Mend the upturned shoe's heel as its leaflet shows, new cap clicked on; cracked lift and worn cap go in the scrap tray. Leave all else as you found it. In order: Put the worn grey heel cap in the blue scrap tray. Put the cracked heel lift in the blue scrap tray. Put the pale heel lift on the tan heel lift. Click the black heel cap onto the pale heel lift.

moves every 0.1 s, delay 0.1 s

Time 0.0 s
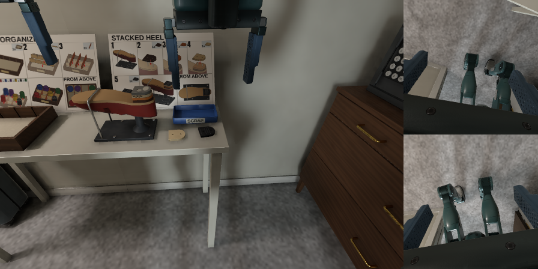C538 R503528325500600501598500519110e573488298 L421523328501600500598499519110e399485258

hold
B503502500
B512508500
B524516500
B536523500
B544528500
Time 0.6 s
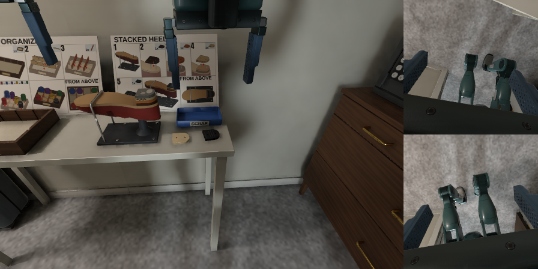C538 R503528325500600501598500519110e574488297 L421523328501600500598499519110e401485257

B549531499
B550532499
B547531500
B541527500
B534522500
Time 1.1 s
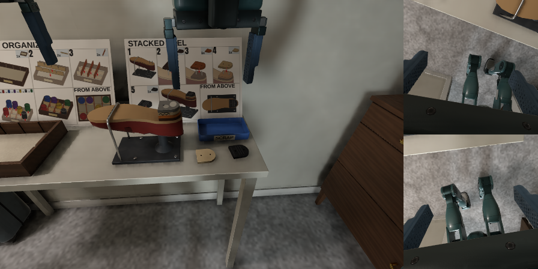C538 R503529325500600501598500519110e575488296 L421523328501600500598499519110e401485256

B524515500
B511507500
hold
hold
hold
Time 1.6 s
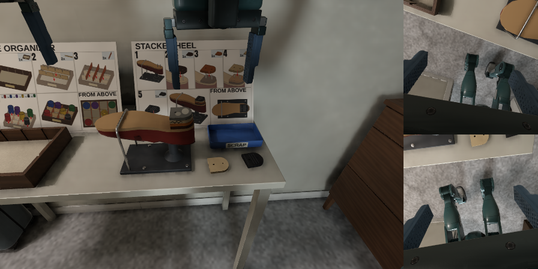C538 R503528325500600501598500519110e572488299 L421523328501600500598499519110e399485259

hold
hold
hold
R498501503500505500460
R495503507500512500460
R493506511500521500460
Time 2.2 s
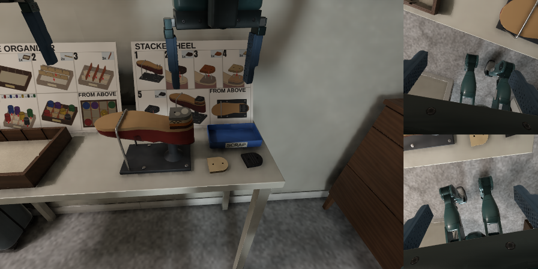C538 R503529325500600501599500516109e572488299 L421523328501600500598499519110e399485258

R491507515500529500468
R488509519500533500500e481497502
R485511522500533500500e478498502
R484512524500533500500e476500504
R484513525500534500500
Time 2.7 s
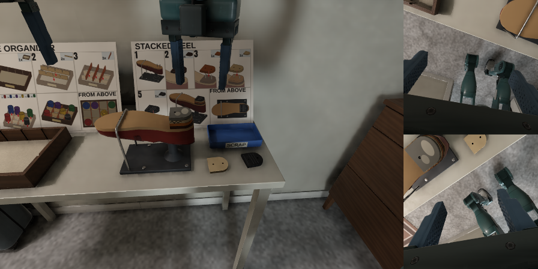C538 R498532332500600500596500471069e564487300 L421523328501600500598499519110e399485258

R484513525500533500500
R484514525500533500500
R485514523500533500500
R486514521501533500500
R488514518501534500500e479506503
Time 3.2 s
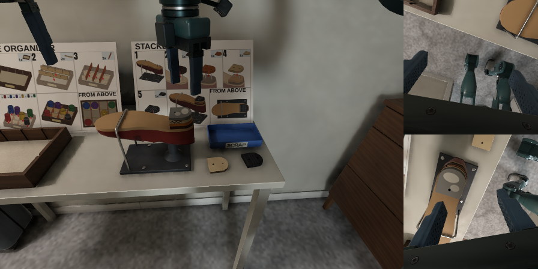C538 R489540347500600499556499417068e550491304 L421523328501600500598499519110e399485258

R491512514500532500500e482505501
R495510509500524500500
R497507505501516500500
R499504502501508500500
hold
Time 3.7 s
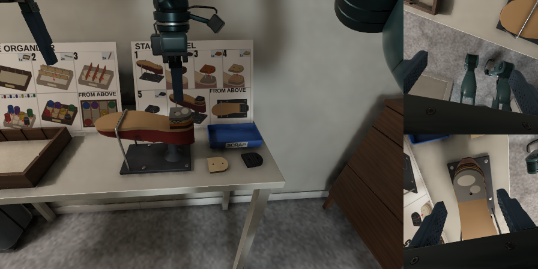C538 R484546353500600500509500400068e542493305 L421523328501600500598499519110e399485258

R500500500
hold
R500501500500500500497
R499509500
R499518501
R500525501e505511509
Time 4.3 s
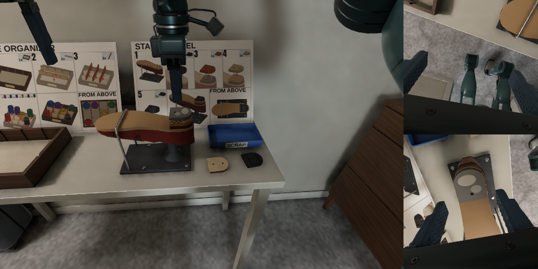C538 R484547354500600500507500400065e542494305 L421523328501600500598499519110e399485258

R500527501e507513510
R499523500
R500516499
R500508499
hold
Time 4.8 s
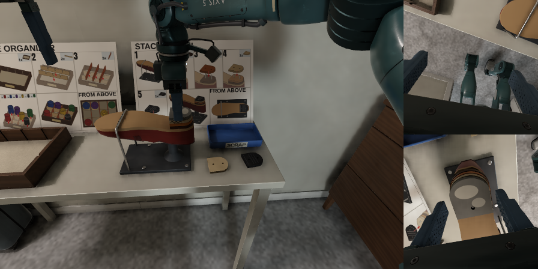C538 R484559354500600500507500400065e544499309 L421523328501600500598499519110e399485258

hold
R500500500500500500474
hold
hold
hold
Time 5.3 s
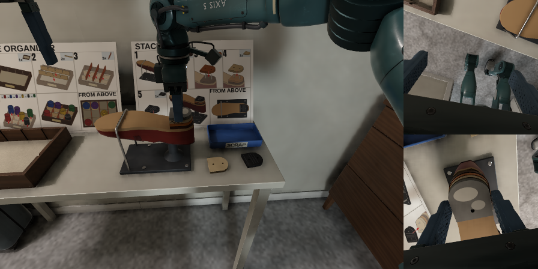C538 R484560354500600500507500400052e544499309 L421523328501600500598499519110e399485258

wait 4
R500495501
R500491501
R500487501
R501490500
R506490504
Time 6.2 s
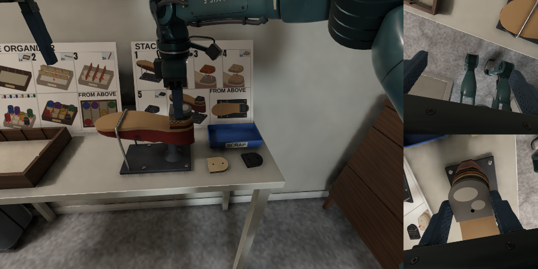C538 R484557354500600500507500400051e544498309 L421523328501600500598499519110e399485258

R515489510
R527492519
R538498526
R543509529
R542519529
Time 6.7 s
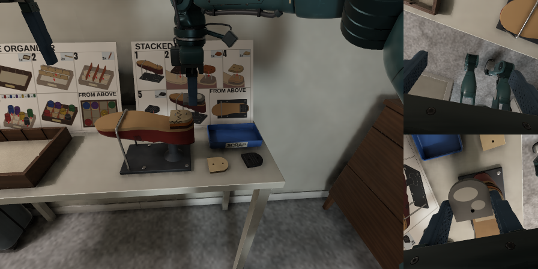C538 R493553360500600500507500400051e550499310 L421523328501600500598499519110e399485258

R537530525
R531538521
R522545514
R514546509
R506537504e508521508
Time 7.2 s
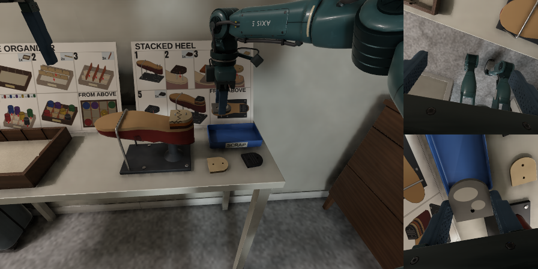C538 R513570374500600500507500400051e559509315 L421523328501600500598499519110e399485258

R502524501e508519506
R500511500
hold
R500500500
hold
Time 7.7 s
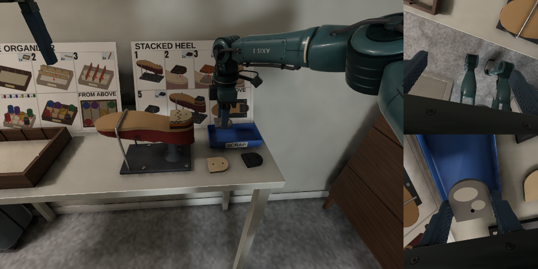C538 R515581375500600500507500400051e562516317 L421523328501600500598499519110e399485258

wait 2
R498504501
R497510502
R497518502
R498522501
R499522500
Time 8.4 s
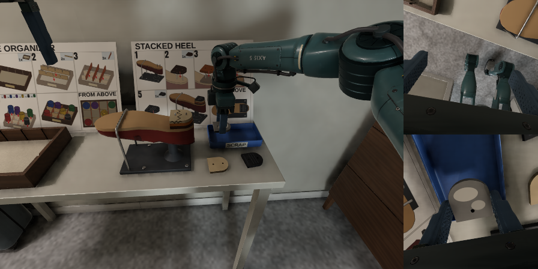C538 R514587376500600500507500400051e561518318 L421523328501600500598499519110e399485258

R499520500
R500517500
R500513500
R500507500
R500503500500500500510
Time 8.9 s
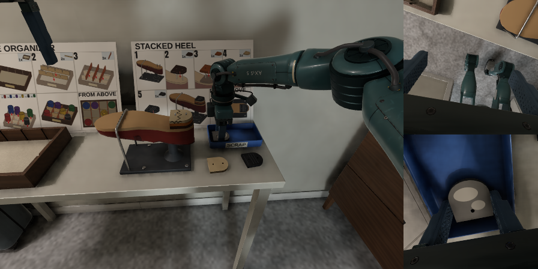C538 R513596376500600500507500400051e560523319 L421523328501600500598499519110e399485258

R500501500500500500506
R500500500
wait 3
R500496500
R500490500
R500483500
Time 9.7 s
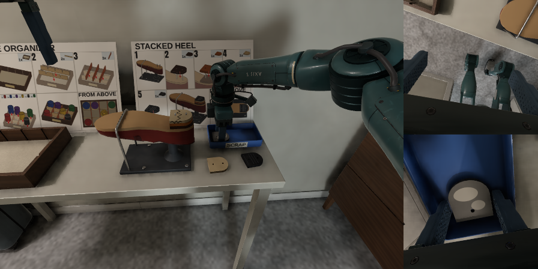C538 R513596376500600500507500400057e560523319 L421523328501600500598499519110e399485258

R500478500500500500513
R499472500
R498468499
R494461496
R490456492e494477493
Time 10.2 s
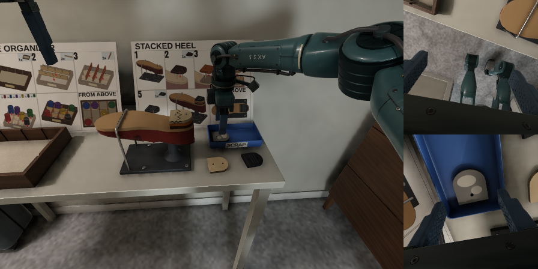C538 R513583376500600500507500400070e561518318 L421523328501600500598499519110e399485258

R485455489e491476492
R480457486e488478492
R476461483
R472465480
R468471477
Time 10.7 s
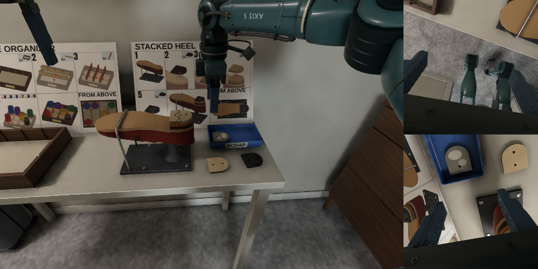C538 R504560369500600500507500400070e556506314 L421523328501600500598499519110e399485258

R466477475
R466487475
R469496477
R478505484
R489510492
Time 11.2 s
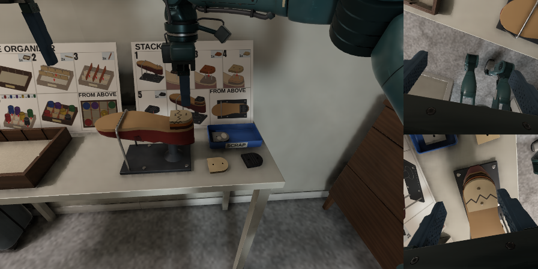C538 R487550356500600500507500400070e547500311 L421523328501600500598499519110e399485258

R496508497
hold
hold
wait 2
R500505500
R501510500
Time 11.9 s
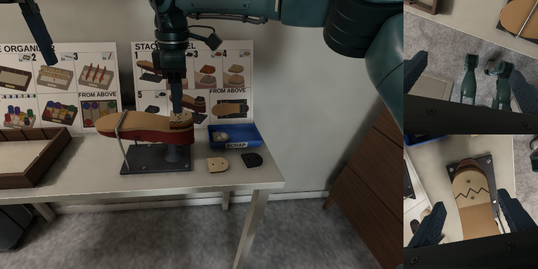C538 R484553354500600500507500400070e546501311 L421523328501600500598499519110e399485258

R501515500
R500517500e501503501
R500516500
R500513500
R500508500
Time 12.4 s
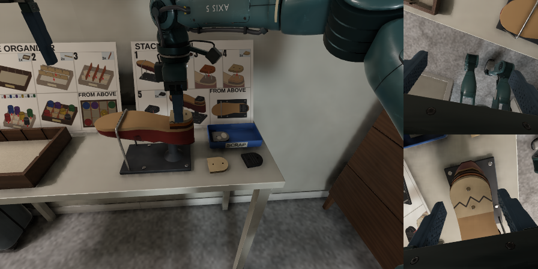C538 R484560354500600500507500400070e546503312 L421523328501600500598499519110e399485258

hold
hold
R500500500500500500471
hold
hold
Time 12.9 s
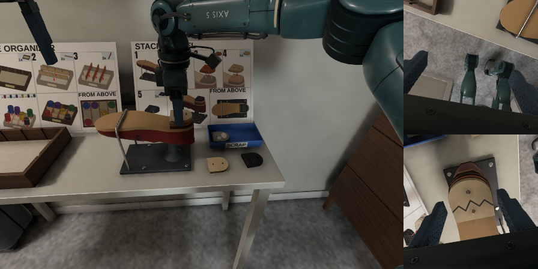C538 R484562354500600500507500400063e547503312 L421523328501600500598499519110e399485258

hold
R500500500
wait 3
R500496500
R500491500
R500485500
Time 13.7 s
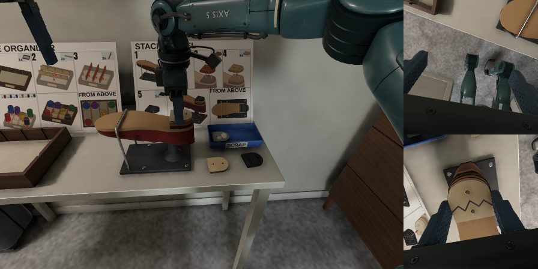C538 R484562354500600500507500400053e547503312 L421523328501600500598499519110e399485258

R501483501
R509482504500503500500
R519485509500507500500
R533492516500512500500
R543500521500516500500
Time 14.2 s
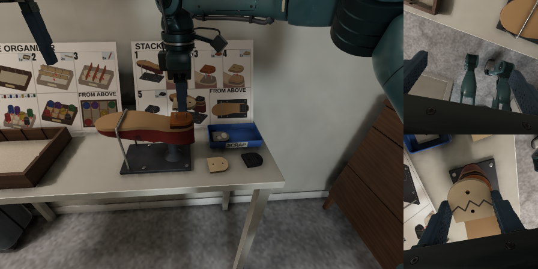C538 R488553356500600500502500400053e549501311 L421523328501600500598499519110e399485258

R547508523500517500500
R548513523500518500500e526504501
R546518522500518500500
R545521521500518499500
R542528520500517499500
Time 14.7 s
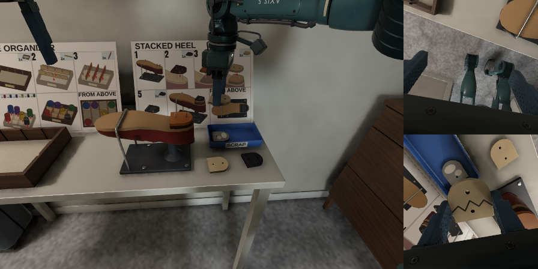C538 R512558368499600500471500404053e563502311 L421523328501600500598499519110e399485258

R538533518500517500500e522522506
R531537515500518500500
R523539511500517500500
R513532506500513499500
R506522502500509499500e507515503
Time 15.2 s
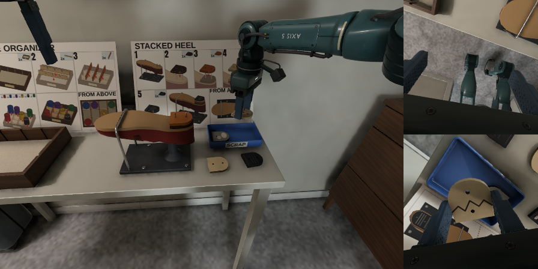C538 R531575377499600500442499419053e572513314 L421523328501600500598499519110e399485258

R501511500501505500500
hold
R500500500500500500500
hold
hold
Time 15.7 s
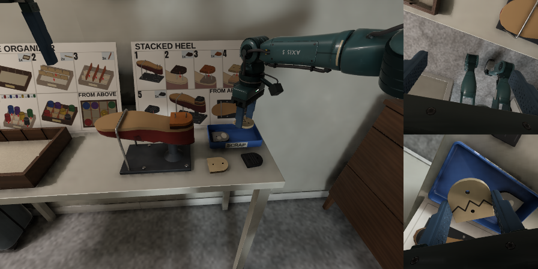C538 R532582377500600500435500424053e574517315 L421523328501600500598499519110e399485258

R499509500
R499519500500499500500
R499527500
R500529500500499500500
R500524500
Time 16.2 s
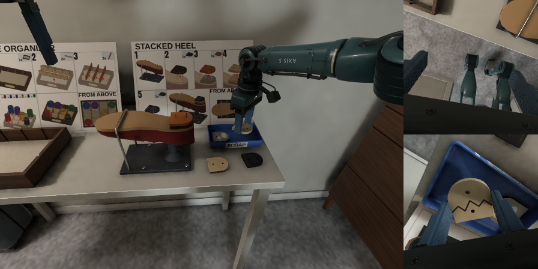C538 R532587377500600500435500424053e574520316 L421523328501600500598499519110e399485258

R500516500
R500508500
R500502500500500500510
R500501500500500500506
hold
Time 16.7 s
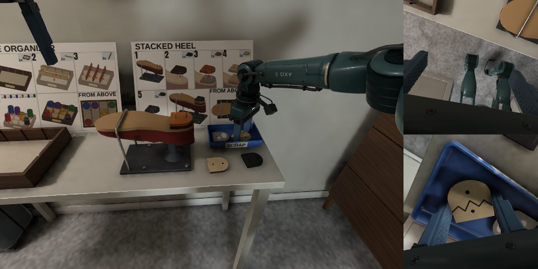C538 R532596377500600500436500423053e574524317 L421523328501600500598499519110e399485258

R500500500
hold
hold
R500495500
R500490500
R500483500
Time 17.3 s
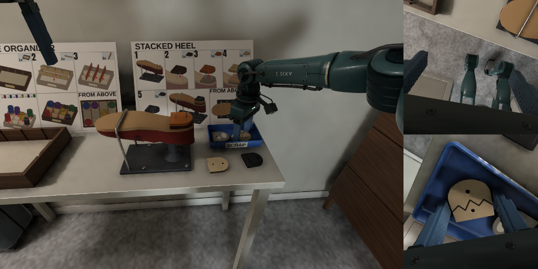C538 R532595377500600500436500423059e574524317 L421523328501600500598499519110e399485258

R500479500500500500511
R500480500500504500500
R499483499500509500500
R498483497500516500500
R496480495500523500500
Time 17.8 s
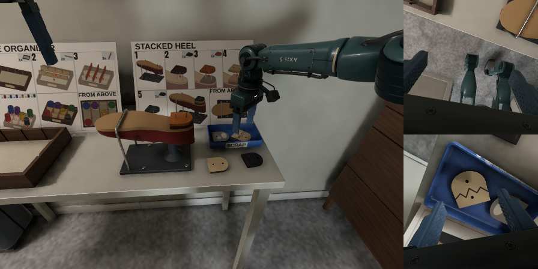C538 R532586377500600500431500428070e574519316 L421523328501600500598499519110e399485258

R494479491500529500500e499481494
R491481487499532500500
R488484483499534500500e502487494
R487487481500534499500e505492495
R486491480500534499500
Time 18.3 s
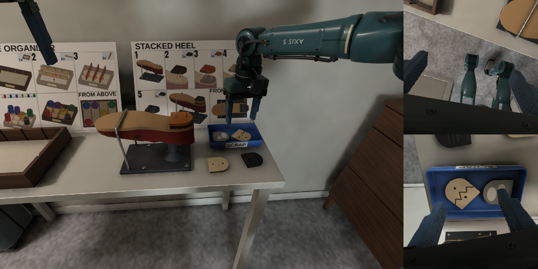C538 R528576371499600500404499472070e575511313 L421523328501600500598499519110e399485258

R485495479500534500500
R485498478499534500500
R486500478499534500500
R485502478500534500500e501495497
R485504478500534500500e500496498
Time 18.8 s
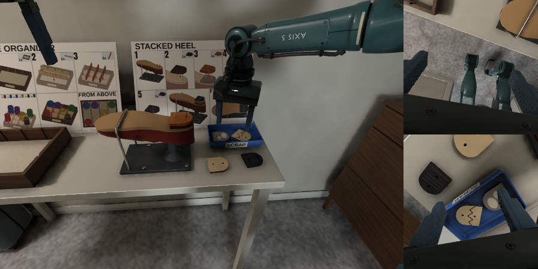C538 R520574359500600500408500540070e575506310 L421523328501600500598499519110e399485258

R485505479499534500500e497494498
R486506479499534500500
R488508481500534500500e496496499
R490508484500534500500e498500501
R491507488499531500500e496500501
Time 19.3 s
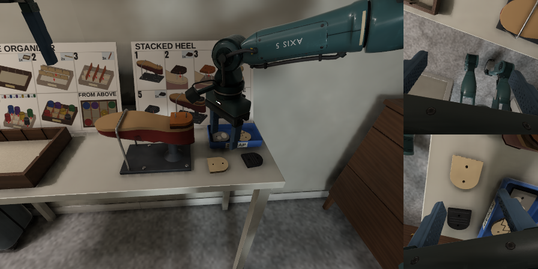C538 R512577348500600501450499587070e574503309 L421523328501600500598499519110e399485258

R493507490499527500500
R496507494500520500500
R498505497500512500500
R499503499500506500500
hold
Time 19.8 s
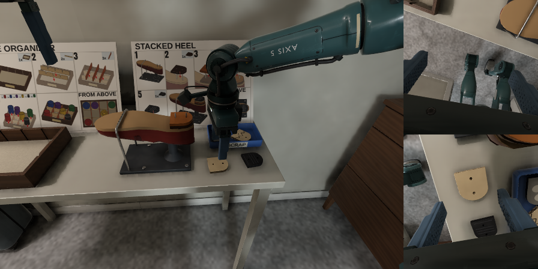C538 R510581344500600500486500599070e572502309 L421523328501600500598499519110e399485258

hold
hold
R501506501
R501512502
R501520501
R500525501500499500500
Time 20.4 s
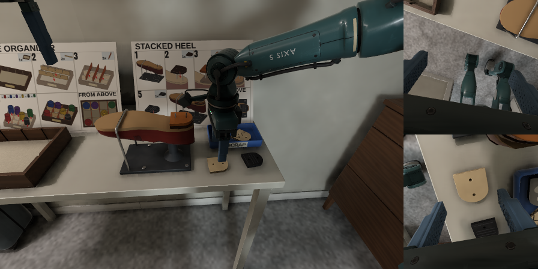C538 R510583345500600500486500599070e572503310 L421523328501600500598499519110e399485258

R500525500
R499521500
R500518500
R500514500
R500508500
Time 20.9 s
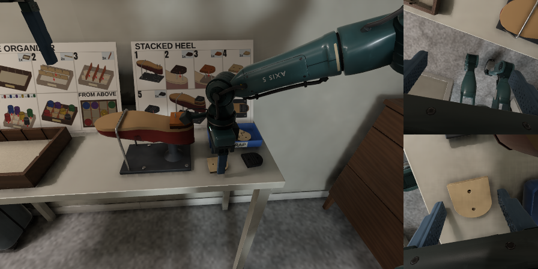C538 R510594345500600500485500599070e570508313 L421523328501600500598499519110e399485258

hold
hold
R500500500500500500471
hold
hold
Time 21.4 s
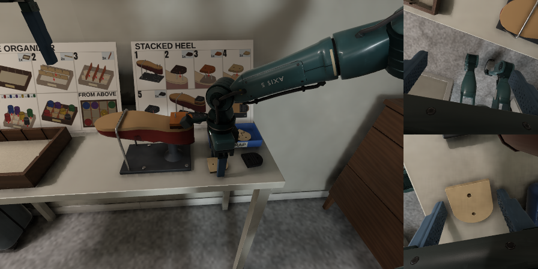C538 R510597345500600500485500599063e570509313 L421523328501600500598499519110e399485258

hold
hold
hold
R500494500
R500487499
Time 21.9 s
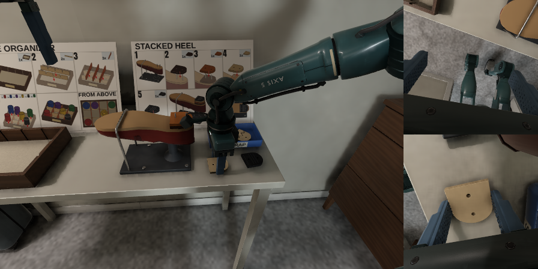C538 R510597345500600500485500599053e570509313 L421523328501600500598499519110e399485258

R501480496
R502474492500501500500
R501464488
R499455486500501500500
R495451485499502500500
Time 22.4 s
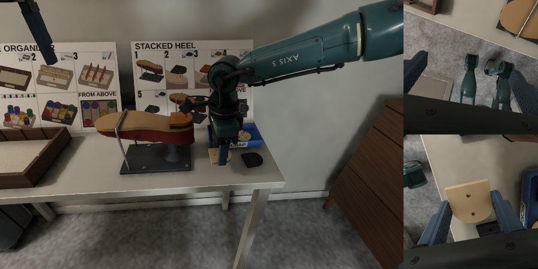C538 R510583341499600501486499599053e573503310 L421523328501600500598499519110e399485258

R491450484499502499500
R485451486
R478453488500501500500
R469459491500502500500
R462466495500502500500
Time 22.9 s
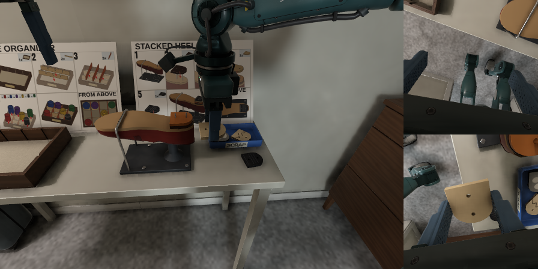C538 R502556333500600500490500599053e571492303 L421523328501600500598499519110e399485258

R457477501500502500500
R458488506
R468499508500501500500
R481505509
R492505506500501501500
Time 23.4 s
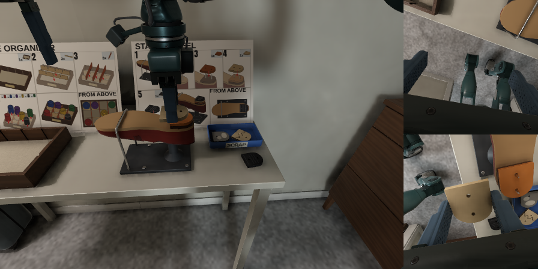C538 R483549335501600500492500600053e552490303 L421523328501600500598499519110e399485258

hold
hold
hold
hold
R502500508
R503501516
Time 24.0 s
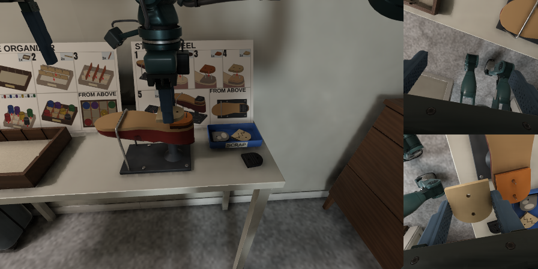C538 R481550336500600500493500600053e550491304 L421523328501600500598499519110e399485258

R504503525
R505505531
R506509532
R505514529501500499500
R503516519
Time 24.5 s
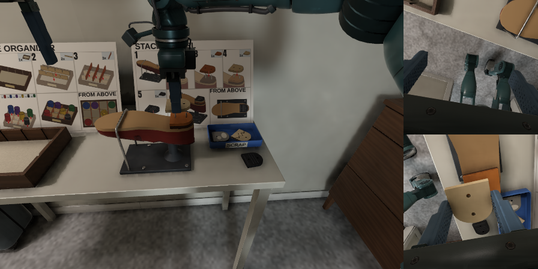C538 R484552351500600499493501600053e547497308 L421523328501600500598499519110e399485258

R501515508
R501509502
hold
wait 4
R499501500
R499503500e498498499
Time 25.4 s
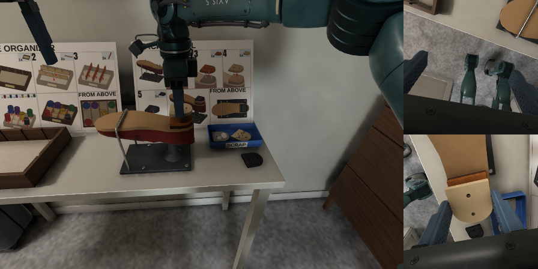C538 R485557354500600500493500600053e546500310 L421523328501600500598499519110e399485258

R499504499
R500505499
R501506500
R500506501
R500505500
